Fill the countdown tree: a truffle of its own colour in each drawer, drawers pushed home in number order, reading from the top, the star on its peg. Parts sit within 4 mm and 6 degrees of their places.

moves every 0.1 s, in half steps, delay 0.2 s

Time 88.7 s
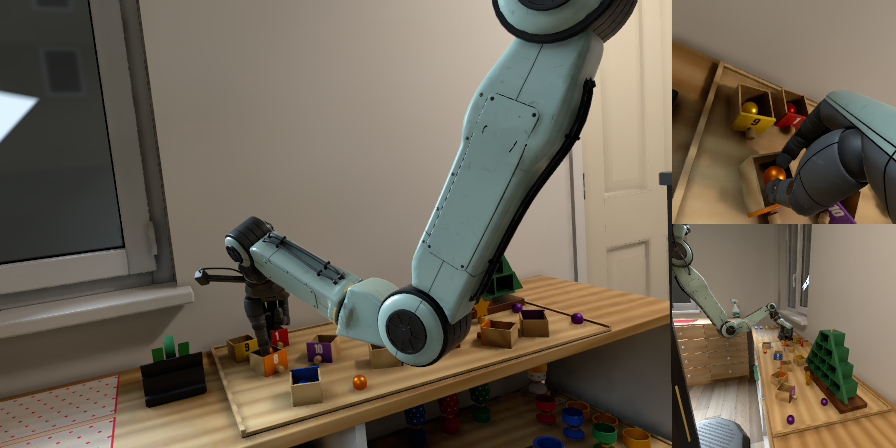C506 R457582486500600500504500600006t519539649i521574650m508553583r487549573e523549403

hold
hold
R501500499t500502499i500498499
Rt499500500i500499500
R500500500501498501500t499499500i500501500
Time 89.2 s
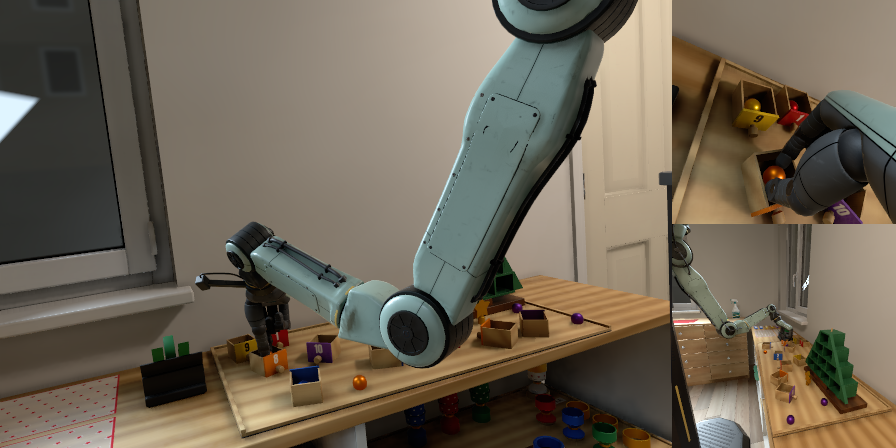C506 R457584486500600500504500600006t520539649i521574650m508553583r487549573e523549402

R500500500
R501500499500500500500t500499500i500501500
Rt500497500i499503500m500500501r500500501
Rt500494500i499506500m500500502r500500503
Ri499505500m500499504r500499504
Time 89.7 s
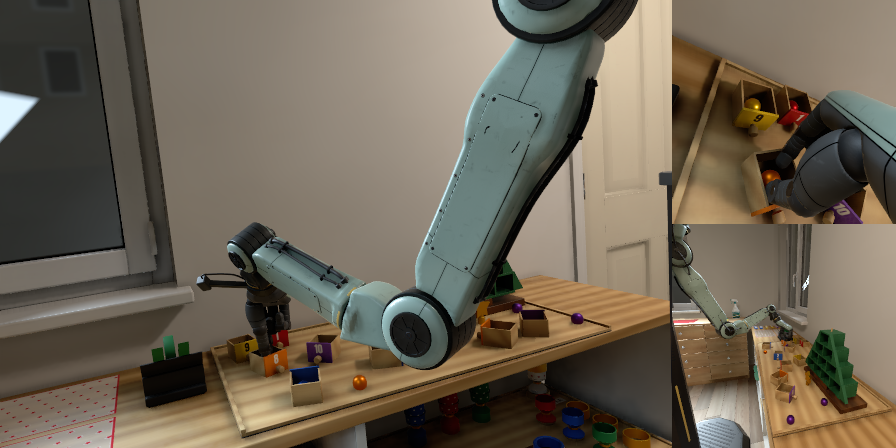C506 R457584486500600500503500600008t519537649i521575650m508553583r487549573e524550402

Rt500495500i499505500m500499504r500499504
Rt500494500m500499504r500500503
Rt500501500i500501500m500500503r500500503
Rt500503501i500498501
hold
Rt500503500i500497500
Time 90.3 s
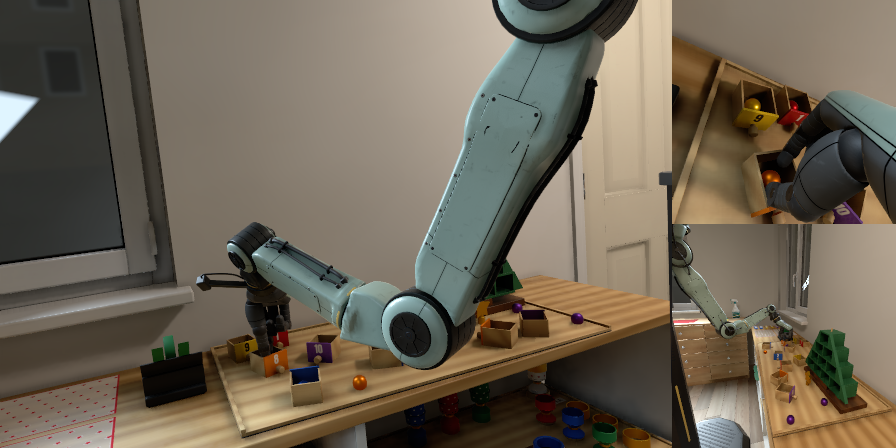C506 R457584486500600500503500600009t520536648i521576649m508552588r487548579e524550402

Rt500504499i500496499r500500499
Rt499501500i500498500r500500499
R500498500r500501500
R500488500t500499500r500500501
R500474500
R503466497501500499500
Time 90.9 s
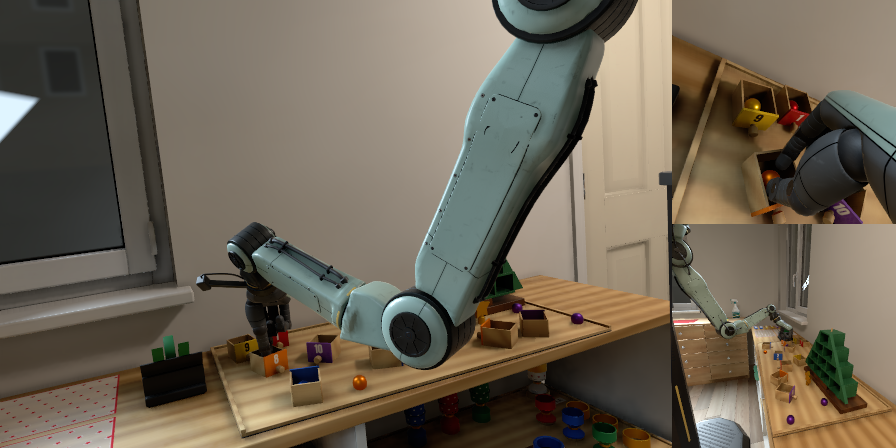C506 R457584486500600500503500600003t519540649i521573650m508552589r487548579e524550402

R511464491506498497500
R530472479510494495500
R551484465514490494500
R570490453515482492500
R582490442515474489500
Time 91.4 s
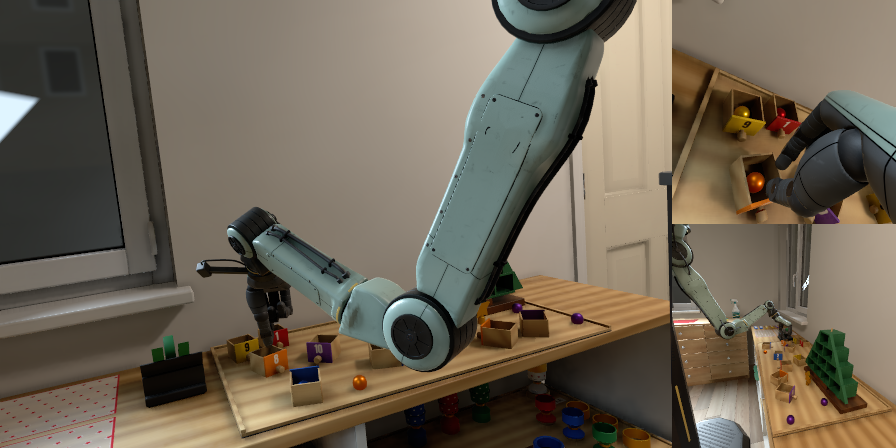C506 R460576484502600504501496600004t520540648i521573650m508552589r487548580e525551400

R588492436509468490500
R589498432501464493500
R589506435491468498500
R586514438485476502500
R575520450482486505500
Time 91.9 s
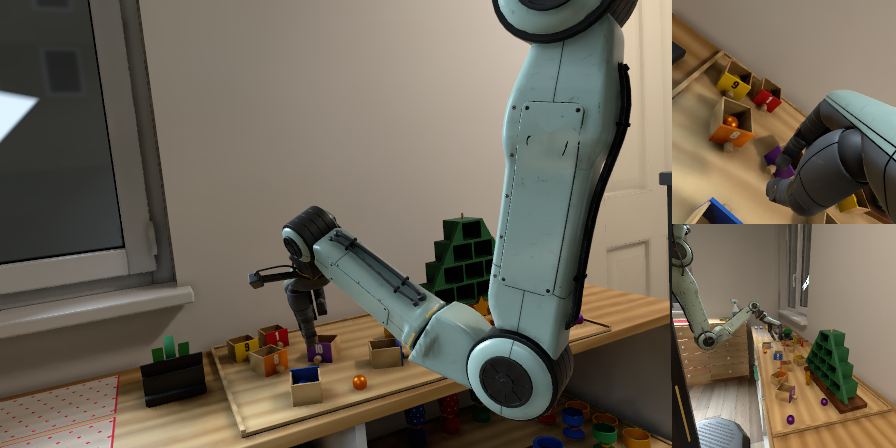C506 R482573468506599516475486596004t520540648i521573650m508552589r487548580e549560382

R560522460482492505500
R543520474486498503500
R525516485490500502500
R511510494
R503504500497502500500
